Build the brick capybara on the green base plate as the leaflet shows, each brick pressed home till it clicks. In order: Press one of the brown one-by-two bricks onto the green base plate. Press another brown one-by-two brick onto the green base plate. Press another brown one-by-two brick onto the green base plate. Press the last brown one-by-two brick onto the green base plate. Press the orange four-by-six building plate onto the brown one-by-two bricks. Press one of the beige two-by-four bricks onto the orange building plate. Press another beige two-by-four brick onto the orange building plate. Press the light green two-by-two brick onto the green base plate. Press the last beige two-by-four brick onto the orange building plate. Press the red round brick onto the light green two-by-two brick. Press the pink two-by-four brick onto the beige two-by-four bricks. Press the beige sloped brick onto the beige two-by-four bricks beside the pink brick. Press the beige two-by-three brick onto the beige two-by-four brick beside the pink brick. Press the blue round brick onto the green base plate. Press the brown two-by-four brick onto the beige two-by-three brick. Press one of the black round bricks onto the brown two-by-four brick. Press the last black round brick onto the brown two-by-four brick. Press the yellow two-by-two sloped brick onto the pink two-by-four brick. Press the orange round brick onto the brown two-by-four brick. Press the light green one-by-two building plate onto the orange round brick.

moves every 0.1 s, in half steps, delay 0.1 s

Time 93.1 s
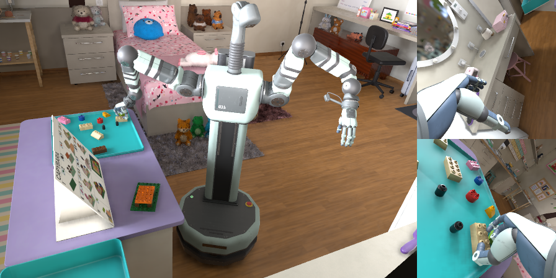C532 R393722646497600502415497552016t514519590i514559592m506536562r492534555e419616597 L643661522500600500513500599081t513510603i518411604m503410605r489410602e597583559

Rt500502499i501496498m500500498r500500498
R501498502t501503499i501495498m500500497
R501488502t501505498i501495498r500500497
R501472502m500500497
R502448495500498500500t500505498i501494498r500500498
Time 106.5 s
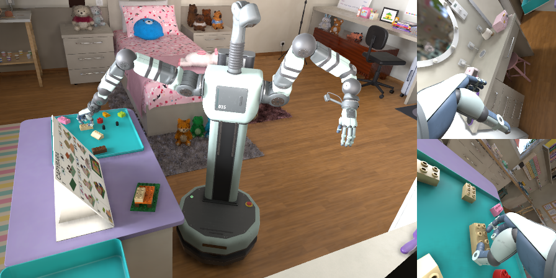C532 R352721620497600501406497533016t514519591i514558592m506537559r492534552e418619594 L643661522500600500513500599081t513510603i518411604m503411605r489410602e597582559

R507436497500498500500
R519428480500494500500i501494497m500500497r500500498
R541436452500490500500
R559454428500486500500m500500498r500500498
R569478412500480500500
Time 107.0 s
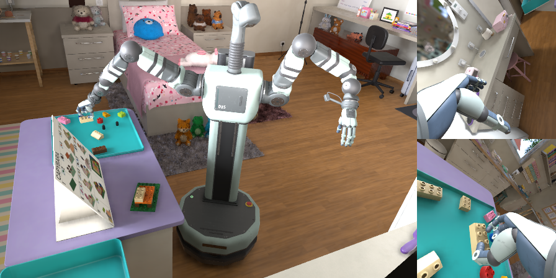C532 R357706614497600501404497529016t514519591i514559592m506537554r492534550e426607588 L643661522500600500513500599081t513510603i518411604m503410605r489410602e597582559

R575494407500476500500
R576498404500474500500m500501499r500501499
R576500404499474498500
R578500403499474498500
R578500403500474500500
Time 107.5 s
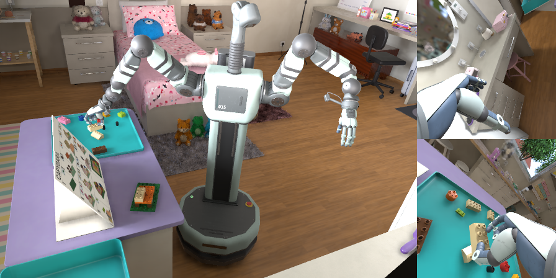C532 R376703588497600500400497507016t514519591i514559592m506538553r492535548e440597576 L643661522500600500513500599081t513510603i518411604m503410605r489410602e597582559

R576500404500474500500r500501499
R576500404499474498500
R576500404499476498500
R576500404499476498500
R576500404500474500500
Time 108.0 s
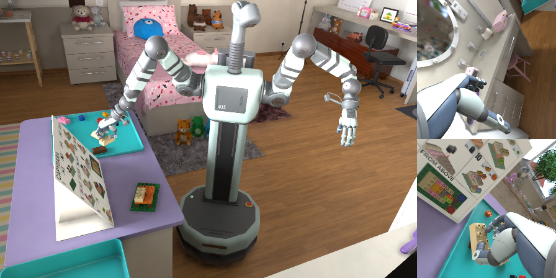C532 R398703560497600500402497482016t514519591i514559592m506538553r492536547e457595563 L643661522500600500513500599081t513510603i518411604m503411605r489410602e597582559

R576500404500474500500
R576500404499474498500
R576500404499474498500
R574500405500474500500
R574500405498474501500
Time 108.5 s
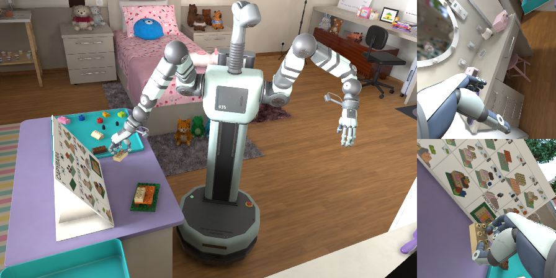C532 R419703532498600499409497459016t514519591i514559592m506538553r492536547e477596554 L643661522500600500513500599081t513510603i518411604m503410605r489410602e597582559

R575500402497474499500
R573500403499474498500e535512490
R573500403499474498500e514508493
R570500409500478500500e509512491
R563502419500484500500e503516488
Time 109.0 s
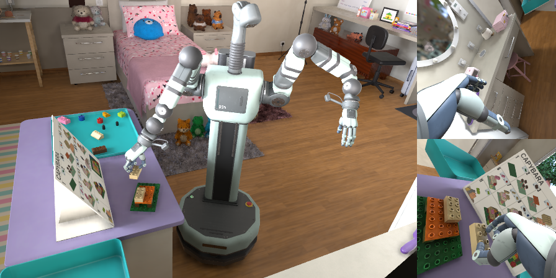C532 R440704504498600498422497437016t514519591i514559592m506538553r492536547e489599551 L644661522500600500513500599081t513510603i518411604m503410605r489410602e597582559

R554504432499490498500e504518485
R543506446499494498500e509522482
R530510461
R515510480498498501500
R504508494
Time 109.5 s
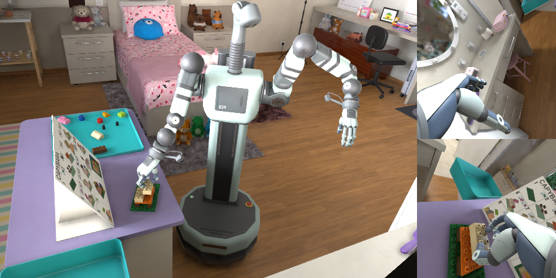C532 R454705486499600498428498430016t514519591i514559592m506538553r492536547e491604547 L644661522500600500513500599081t513510603i518411604m503410605r489410602e597582559

R500504500
hold
hold
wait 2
R497498504
R495498503
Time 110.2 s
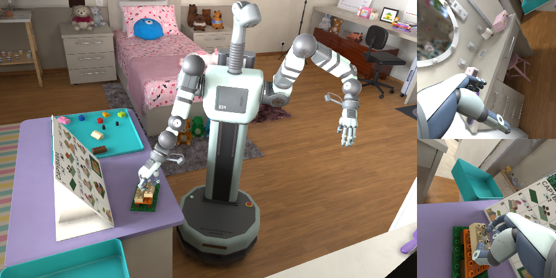C532 R454706485498600498429497430016t514519591i514559592m506538553r492536547e492605546 L644661522500600500513500599081t513510603i518411604m503410605r489410602e597582559

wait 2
R499500503
hold
R499504503
R497512504499502498500
R496520502
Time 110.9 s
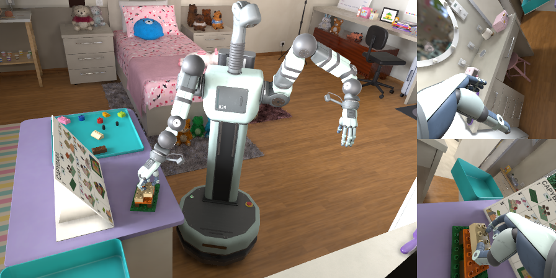C532 R454707485498600498429497430016t514519591i514559592m506538553r492536547e491605546 L644661522500600500513500599081t513510603i518411604m503410605r489410602e597582559

R496524502497502499500
R496520502
R496512502
R496504502
R497502504
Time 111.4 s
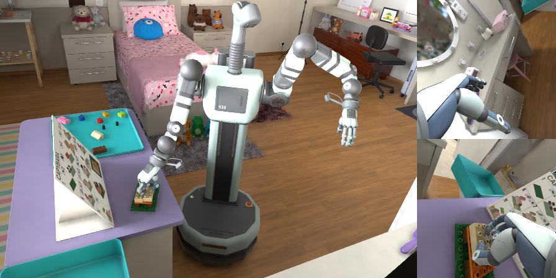C532 R453712485499600497427497431016t514519591i514559592m506538553r492536547e490609544 L644661522500600500513500599081t513510603i518411604m503410605r489410602e597582559

R499502503
R499502503
R499502503
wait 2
R499506503
R499510503
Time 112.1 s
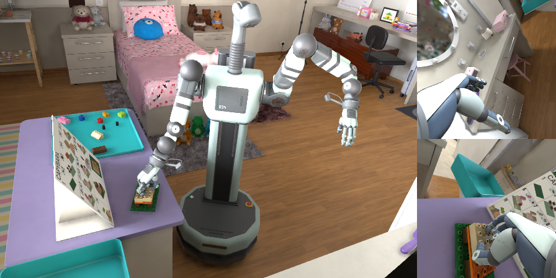C532 R453713485499600496428497431016t514519591i514559592m506538553r492536547e490609543 L644661522500600500513500599081t513510603i518411604m503410605r489410602e597582559

R499516503503500501500
R498522501
R498526501
R498528501
R499524503
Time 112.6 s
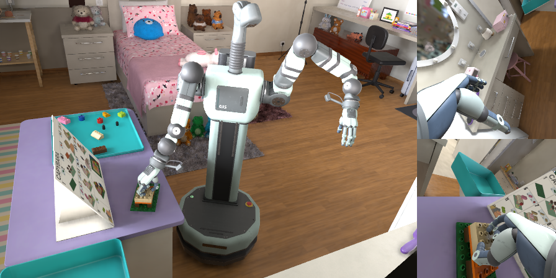C532 R453714485498600497427496431017t514519590i514559590m506538553r492536547e490611542 L644661522500600500513500599081t513510603i518411604m503410605r489410602e597582559

R499526503
hold
hold
R499516503t500502500i500497500
R499506503t500500501i500499500
R499502503t500499500i500501500
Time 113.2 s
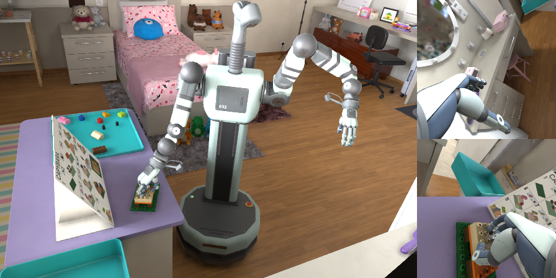C532 R453714485498600497427497431017t514519589i514559590m506538553r492536547e490611542 L644661522500600500513500599081t513510603i518411604m503410605r489410602e597583559

R499498503
R499496503t500498500
R499490503t500498500i500502500
R499480503t499496500i499504500m500500501r500499501
R494472507t499497501i499504501m500499505r500499504
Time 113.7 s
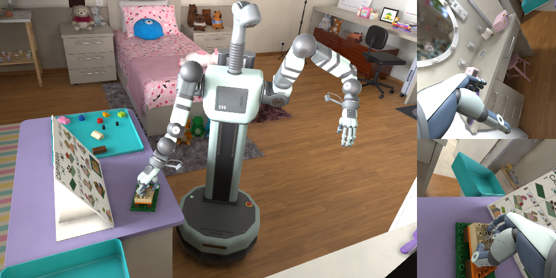C532 R453713485498600498428497431020t514517589i514561590m506538553r492536547e490610543 L644661522500600500513500599081t513510603i518411604m503410605r489410602e597582559

R481468525501502502500m500498506r500499504
R462468547501504502500m500499506r500499505
R444478573500510500500t500499500m500500505r500499505
R429490593499516498500
R420496602501522497500i500501500
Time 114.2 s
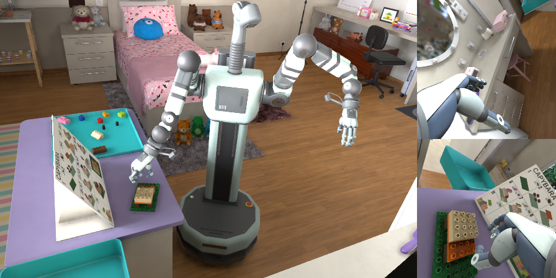C532 R444706498497600498424497435024t513514590i513564591m506536561r492534554e487602548 L644661522500600500513500599081t513510603i518411604m503410605r489410602e597582559

R418498603502528499500
R420500602500530500500
R422498601500528500500
R421498604500528500500
R421498604500528500500
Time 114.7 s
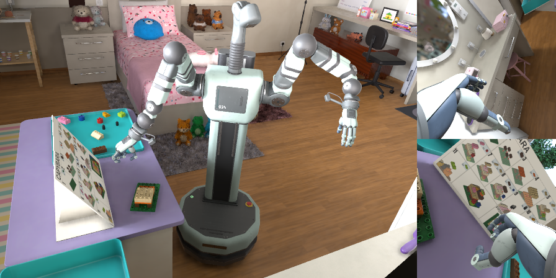C532 R422706526498600499410498457025t513513590i513565591m506536562r492534555e474596555 L644661522500600500513500599081t513510603i518411604m503411605r489410602e597582559

R419500605500530500500
R421500604500530500500
R425498607502528499500
R430498609502528499500
R436498612500528500500
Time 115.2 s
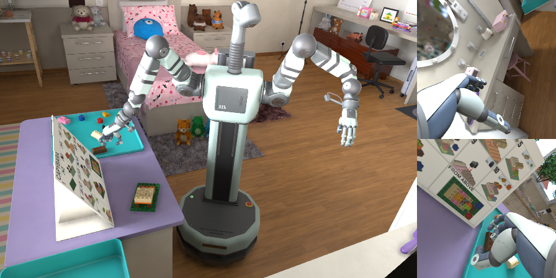C532 R401706556499600500401499484025t513513590i513565591m506536562r492534555e456594565 L643661522500600500513500599081t513510603i518411604m503410605r489410602e597582559

R440498615501528502500
R446498619501528502500
R453498620500530500500
R464498624500530500500e466508536
R472498626500528500500e472514520
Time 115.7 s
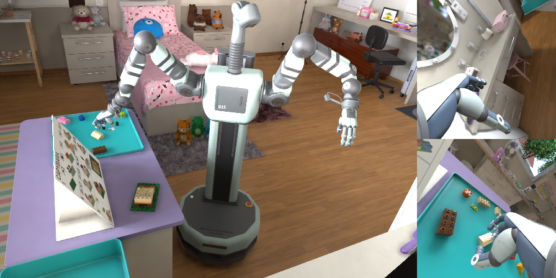C532 R386706588499600500401499512025t513513590i513565591m506536562r492534555e442594579 L643661522500600500513500599081t513510603i518411604m503410605r489410602e597582559

R483498628500528500500e473518517
R495498629500530500500e470520516
R506498628500528500500e469522519
R515498630500528500500e466528521
R522500629500528500500e464528532
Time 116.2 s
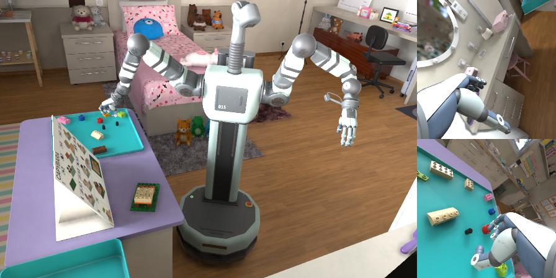C532 R384706624500600500407500538025t513513590i513565591m506536562r492534555e433599585 L643661522500600500513500599081t513510603i518411604m503410605r489410602e597582559

R523502627500526500500e459536535
R522510616500522500500e457544540
R518518602500516500500e457552540
R514530575500510500500e461556534
R508538549e469550528
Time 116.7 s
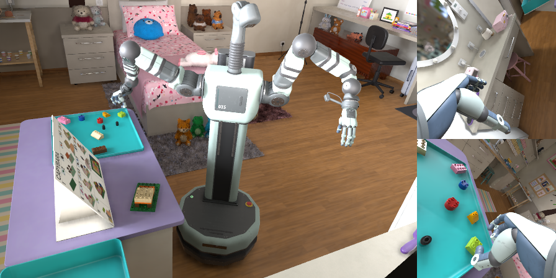C532 R390709655501600500417500556025t513513590i513565591m506536562r492534555e422610595 L643661522500600500513500599081t513510603i518411604m503410605r489410602e597583559

R506534526500502500500
R504522509
R503510501
hold
hold
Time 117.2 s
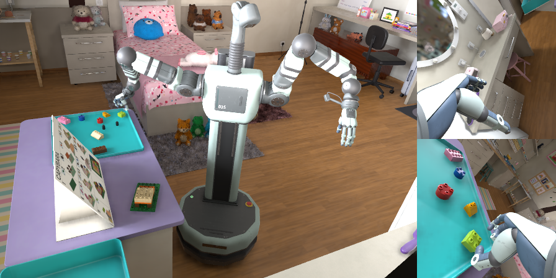C532 R391716660501600500418500557025t513513590i513565591m506536562r492534555e417618600 L643661522500600500513500599081t513510603i518411604m503410605r489410602e597583559

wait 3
R503498501
R504498500
hold
hold
R501500502
R501502502
R501508502
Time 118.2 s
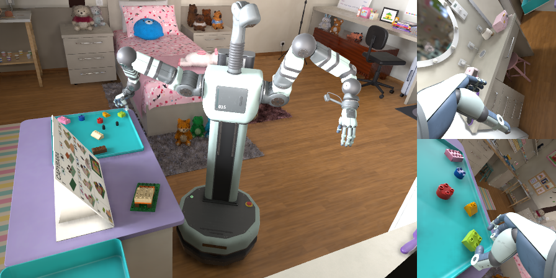C532 R391716659501600500418500557025t513513590i513565591m506536562r492534555e417618600 L643661522500600500513500599081t513510603i518411604m503410605r489410602e597583559

R502516499
R502528499
R500534500501502502500
R500528500
R501518502
